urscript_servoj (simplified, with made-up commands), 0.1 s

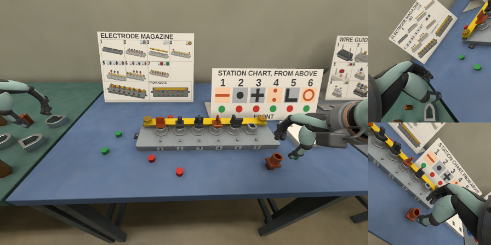R joints 141 104 -95 138 109 -91 96, 485 -264 101, 1 0 -100, 100 -8 1, 42, tips 13 12 105, 18 67 106, 3 67 106. L joints 114 105 -70 110 120 -80 47, 563 342 137, 0 0 -100, -98 21 0, 35, tips 13 -15 105, 17 -63 106, 4 -63 105. Torso joints 73. Base. Head -3 18. Camera 292 -5 343, 76 -5 -65, -5 -100 2
right: servoj([2.4527, 1.8184, -1.6598, 2.4065, 1.9007, -1.5802, 1.6818])
right: rq_move(122)
right: set_thumb([0.013, 0.012, 0.105])
right: set_index([0.018, 0.067, 0.106])
right: set_middle([0.003, 0.067, 0.106])
left: servoj([1.9837, 1.8251, -1.2220, 1.9277, 2.0930, -1.3960, 0.8247])
left: rq_move(143)
left: set_thumb([0.013, -0.015, 0.105])
left: set_index([0.017, -0.063, 0.106])
left: set_middle([0.004, -0.063, 0.105])
set_torso([0.073])
set_base([0.000, 0.000, 0.0000])
set_head([-0.0520, 0.3136])

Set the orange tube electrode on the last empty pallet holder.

right: servoj([2.4572, 1.8163, -1.6554, 2.4022, 1.9112, -1.5877, 1.6819])
right: set_index([0.018, 0.066, 0.106])
right: set_middle([0.004, 0.067, 0.106])
left: set_thumb([0.012, -0.015, 0.105])
left: set_middle([0.004, -0.064, 0.105])
set_base([0.000, 0.000, -0.0003])
